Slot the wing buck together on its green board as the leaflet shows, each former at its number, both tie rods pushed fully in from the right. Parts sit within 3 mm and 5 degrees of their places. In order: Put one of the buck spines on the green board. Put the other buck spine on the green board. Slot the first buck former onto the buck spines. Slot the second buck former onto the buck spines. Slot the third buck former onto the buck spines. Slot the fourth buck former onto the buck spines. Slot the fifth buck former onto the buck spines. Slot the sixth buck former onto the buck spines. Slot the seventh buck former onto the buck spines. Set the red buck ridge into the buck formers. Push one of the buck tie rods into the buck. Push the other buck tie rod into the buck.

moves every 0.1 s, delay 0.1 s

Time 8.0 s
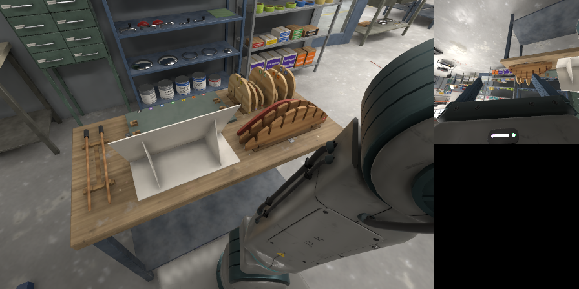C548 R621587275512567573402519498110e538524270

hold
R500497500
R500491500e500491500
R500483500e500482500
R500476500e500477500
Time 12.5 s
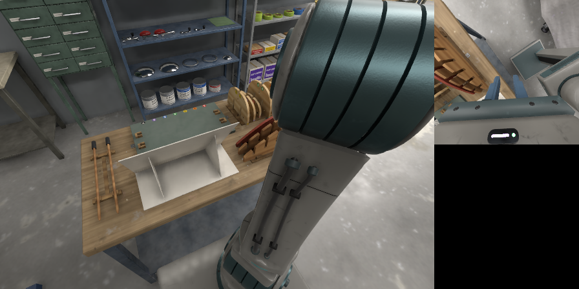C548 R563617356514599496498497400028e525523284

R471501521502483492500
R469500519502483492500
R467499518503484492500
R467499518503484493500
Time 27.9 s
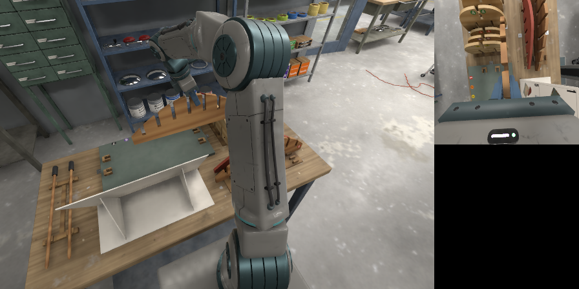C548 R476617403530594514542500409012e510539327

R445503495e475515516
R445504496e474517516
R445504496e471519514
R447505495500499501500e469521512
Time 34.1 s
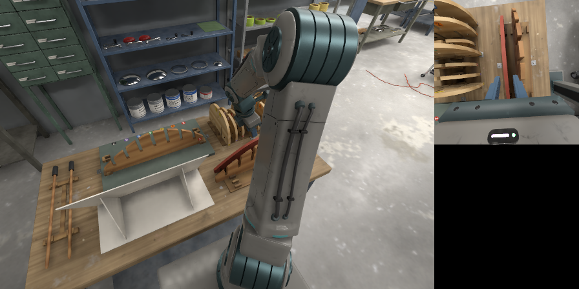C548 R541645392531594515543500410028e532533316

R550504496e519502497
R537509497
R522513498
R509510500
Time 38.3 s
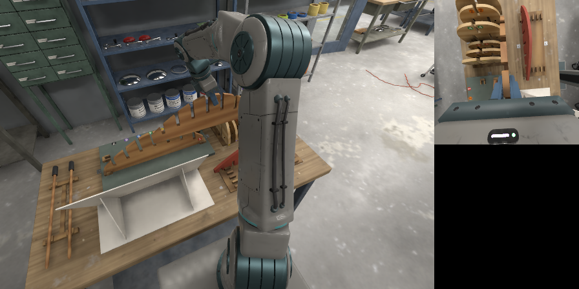C548 R492619408531594514542500409012e517538327

R443497509500499501500e477519524
R444496509
R445497509
R444496509
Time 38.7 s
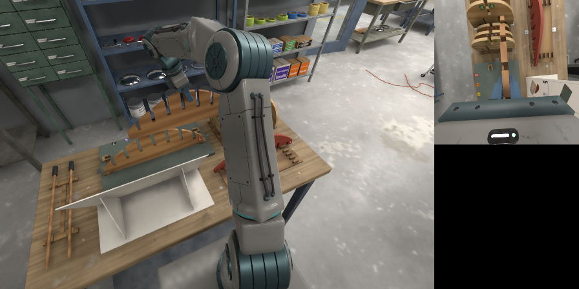C548 R469617412530594514543500410012e506546336

R443497509
R444498509500500501500
R446503509
R449509509
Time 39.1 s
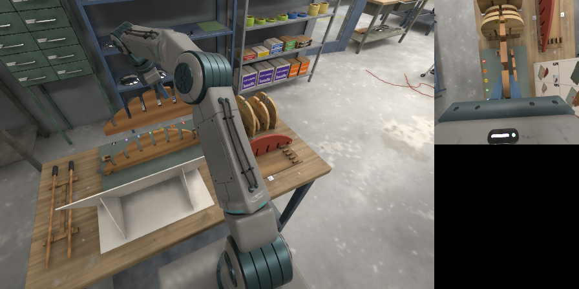C548 R446617416530595514542500409012e489560343

R459518507
R471524504
R484528503
R490530502
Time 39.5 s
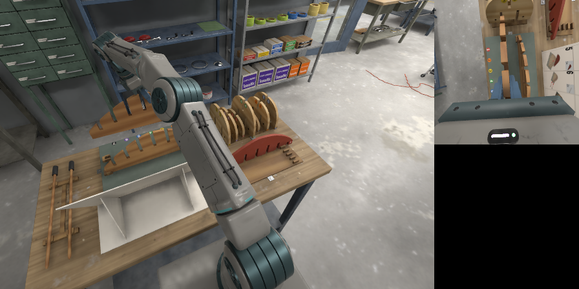C548 R432627418530594514542500409012e476573346

R495533501e501511507
R498533500
R501533499
R501532499
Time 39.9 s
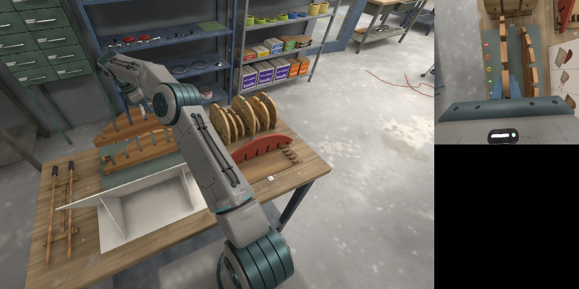C548 R431641418530594514543500410012e477577349

R500529499
R500525500
R500514500
hold
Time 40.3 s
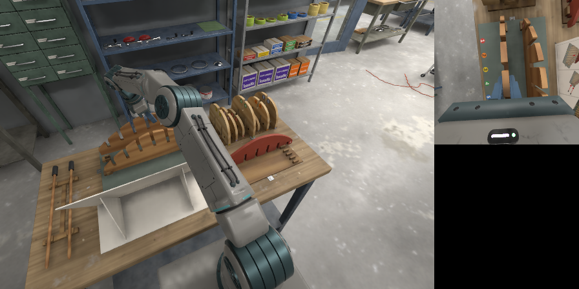C548 R431652418530594514543500410012e477580350

hold
hold
hold
hold
R501503500
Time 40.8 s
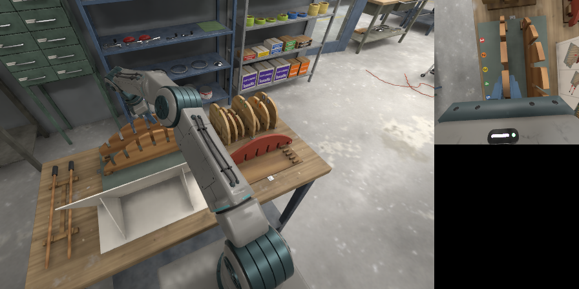C548 R431652418530594514543500410012e477580350

R501508500
R501510500
R500509500
R502505500
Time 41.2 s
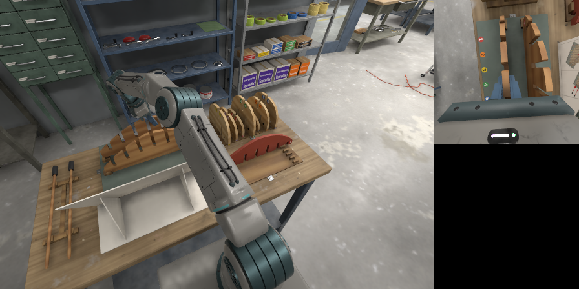C548 R431656418530594514543500410012e477581351

R503503501
R503501501
R500503500500500499500
R499503500
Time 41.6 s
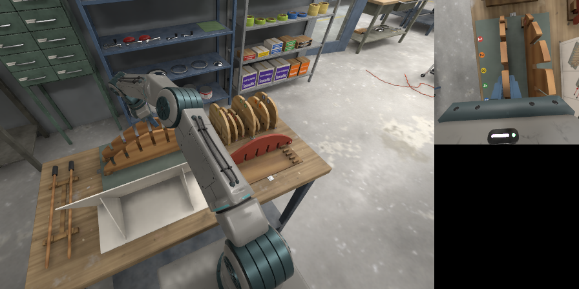C548 R432658418530594514543500410012e477582351

R498503499501500498500
R499502499
R499501499
hold
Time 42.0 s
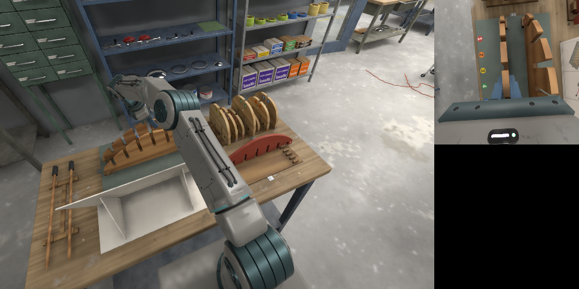C548 R431659418532594515543500410012e475583351

hold
R500501500500500500516
hold
hold
R500500500
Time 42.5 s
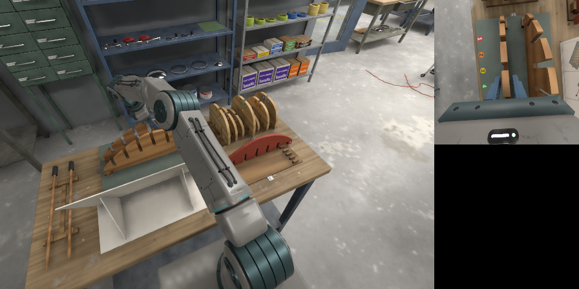C548 R431659418532594515543500410028e475583351

R500493500
R500482500
R503470500500499500500
R508462500500498500500e511481497
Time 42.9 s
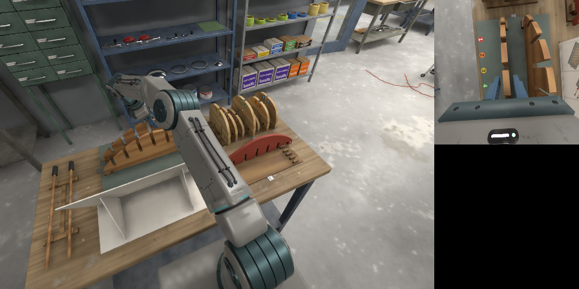C548 R431654418532594515543500410028e476580350

R517466502500493500500
R526479504501487500500
R534491504501483500500
R537496504500481500500
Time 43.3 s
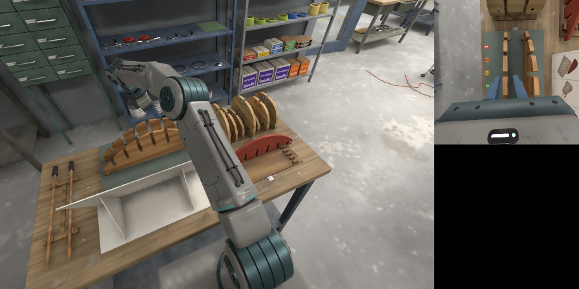C548 R439643419529593520555501416028e487568348

R538497505500481500500
R538498505500481499500
R538499505501481499500
R538499505501481500500e537481493
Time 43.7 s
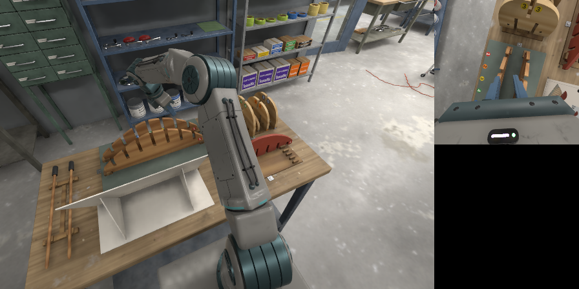C548 R455642421523593528576500435028e501556345

R538499505500481500500e538484494
R538500506500481500500
R537501506500481500500
R537501506500481500500
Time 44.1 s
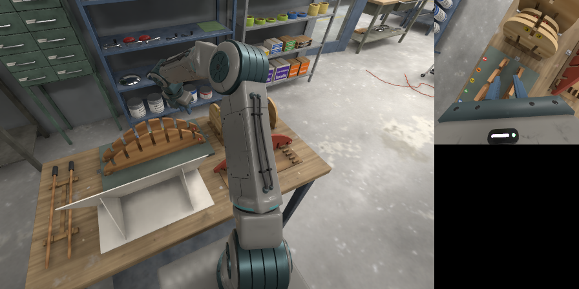C548 R470642424515593534591501458028e516551342

R539502507501481500500
R543504508501481500500e538497494
R547505509500481500500e542501496
R549507510500481500500e543505497
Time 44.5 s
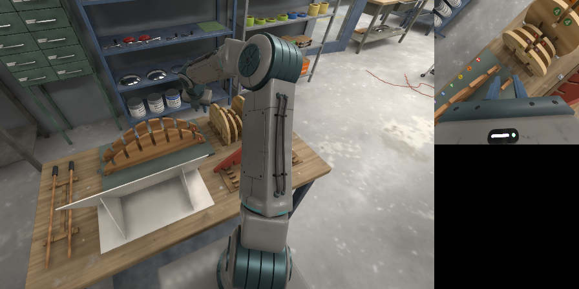C548 R487643427505592538599501485028e532549339

R548508510501481500500e543508498
R547509510501481499500e545513499
R547510511500481499500
R547511511500481500500
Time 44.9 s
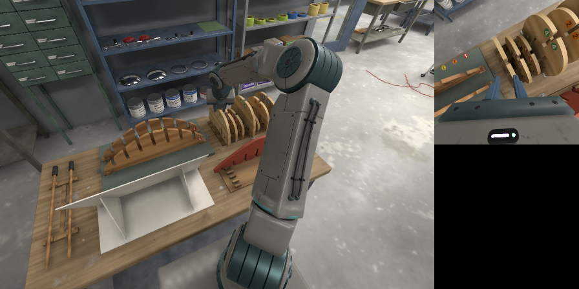C548 R507646431495592538599500513028e550554339

R544514510501481500500
R538518508501481500500
R530525507501485500500
R523534506500492500500e524529507
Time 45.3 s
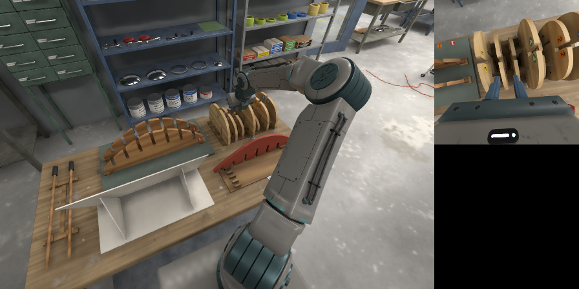C548 R525653435484592536592500539028e567565339

R516536504500497500500
R508533502
R503522500
R500510499
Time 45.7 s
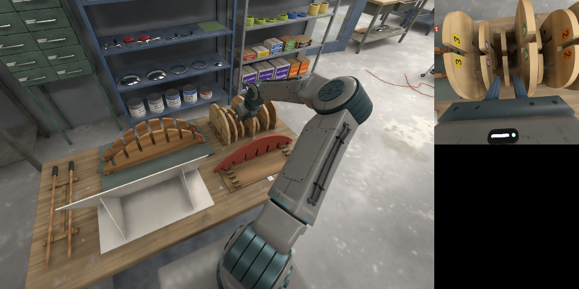C548 R530667436482592535590501543028e570573343

hold
hold
hold
R498506501
R498513502501500500500
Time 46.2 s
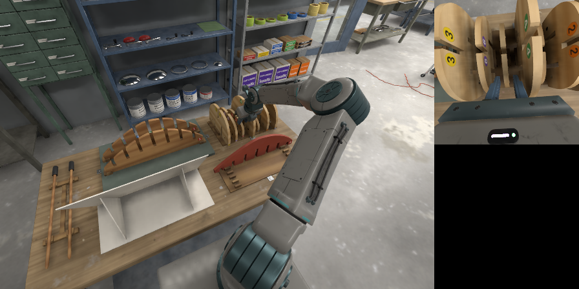C548 R530668436483592536590500543028e570574343

R498515502
R499512501
R500506500
R500503500
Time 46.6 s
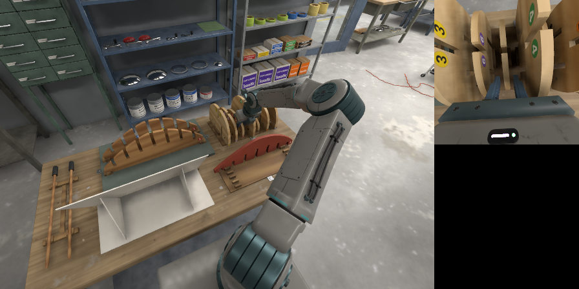C548 R529674437483591536590500543028e569576345

hold
R500500500
R500500500500500500472
hold
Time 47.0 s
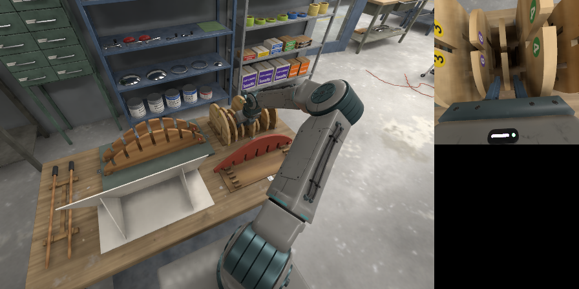C548 R530674437483591537590500543028e569576345

hold
hold
R500498500
R500491500
R500481500
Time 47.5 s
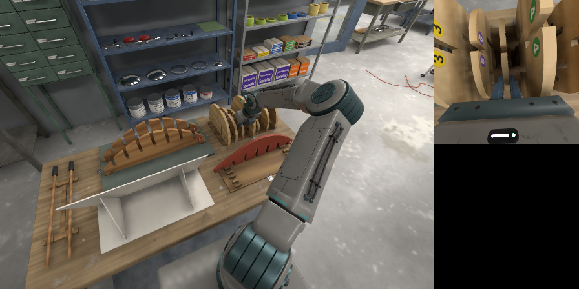C548 R530674437483592536590500543011e569575345

R500470500
R500461500e502485488
R500453500e502483486
R499448499e500481486
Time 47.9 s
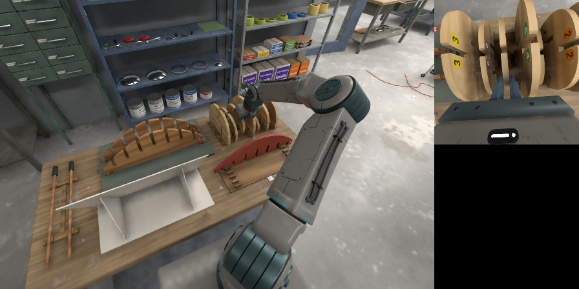C548 R530661437483592536590500543011e570569340

R496447498e496479486
R489450495e492478487
R477459489e487477488
R465469483e483476489
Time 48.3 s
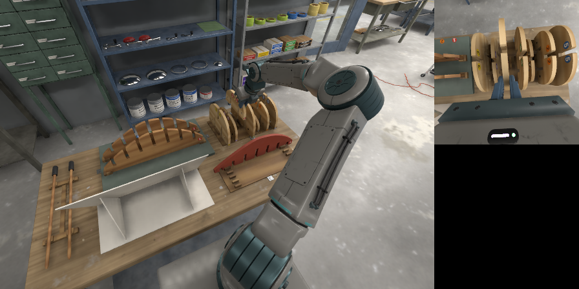C548 R527639435483592536590500543011e567559334

R456482479e480478492
R452491478e478480495
R451497477e476482496
R452497477e475484497
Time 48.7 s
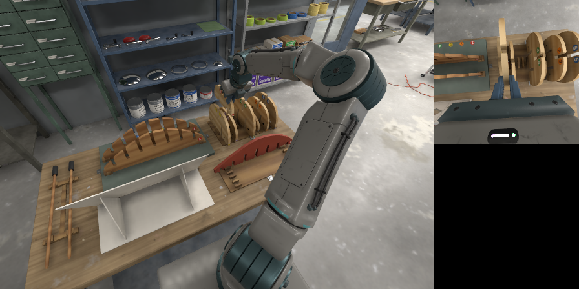C548 R508633427483592536590500543011e557551331

R452497477500500500500e474486497
R452498477e473487498
R452501478
R455505479
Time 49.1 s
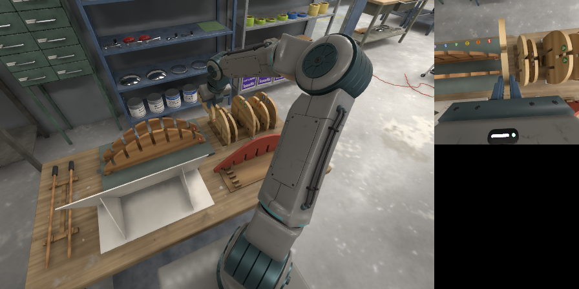C548 R488632417483592536590500543011e546545330

R465513484
R477521489
R489528495
R496531498e495509513
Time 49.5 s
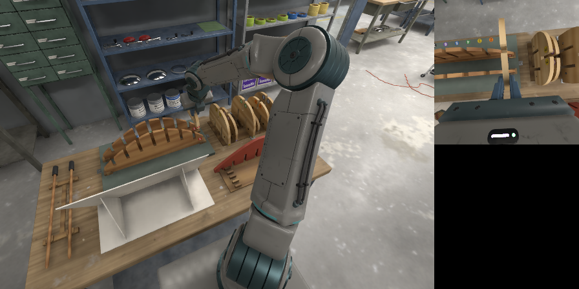C548 R475639411483592536590500543011e538544333

R499529499
R500524499
R500513500
hold
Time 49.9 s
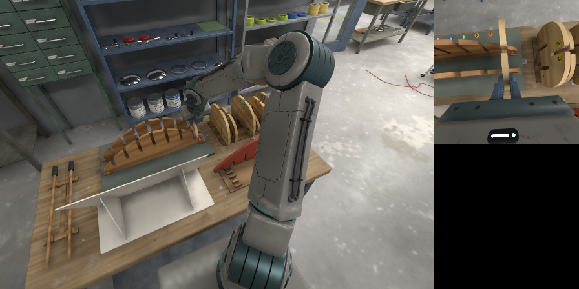C548 R475650411483592536590500543011e537548337

hold
hold
hold
R500506500
R500514501
